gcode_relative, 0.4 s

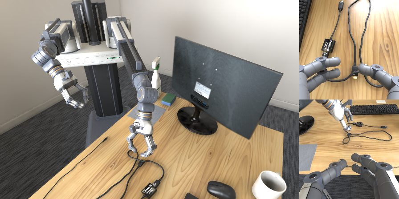R 637 -24 240, 47 52 -71, 74 -67 0, 9, tips 0 -13 146, 12 12 147, -12 12 147. L 839 179 90, 48 -26 -84, -70 -69 -19, 30, tips 0 24 129, 12 -23 131, -12 -23 131. Camera 1268 141 680, -79 16 -59, 20 98 -1

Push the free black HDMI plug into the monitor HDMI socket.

T1 G91 G1 X-0.3 Y-0.2 Z-27.8 A0.0 B0.0 C0.0 S8.7
T2 G91 G1 X-0.6 Y-0.4 Z-27.1 A0.0 B0.0 C0.0 S30.0
